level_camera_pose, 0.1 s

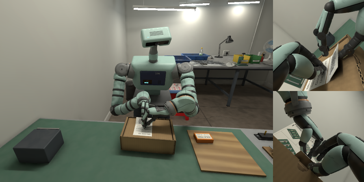R 33 357 545, -8 47 -88, -3 -88 -47, 15, tips 13 25 105, 18 52 106, 3 52 105. L 33 369 499, -49 86 -11, 84 50 18, 0, tips 10 -40 102, 16 -39 104, 3 -42 105. Base. Camera 449, -1 38 92, 100 1 0
R508589386492547412497412453015t500500500i500500500m500500500 L508592375451586489584550518000t500500500i500500500m500500500 B500500500

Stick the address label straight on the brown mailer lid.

R508589388492547412497412453017t500498500 L508593374451587490585550519000t505487493i500510495m501507497
